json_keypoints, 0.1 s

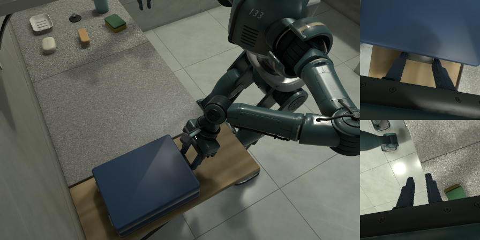R 369 -330 167, 1 18 -98, 100 0 1, 22. L 455 324 60, 40 5 -92, 11 -99 0, 50. Base. Camera 632 701 837, -22 -54 -81, -93 38 0
{"right": {"points": [367.3, -351.1, 284.7, 347.5, -329.9, 166.3, 390.0, -329.9, 166.9]}, "left": {"points": [407.0, 318.0, 170.1, 459.0, 289.0, 60.3, 451.1, 358.3, 60.4]}, "base": [0.0, 0.0, 0.000]}

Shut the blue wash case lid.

{"right": {"points": [369.0, -350.7, 284.0, 349.0, -329.6, 165.7, 391.4, -329.5, 166.1]}, "left": {"points": [412.0, 318.6, 156.8, 462.1, 294.7, 46.3, 455.4, 354.0, 46.5]}, "base": [0.0, 0.1, 0.000]}
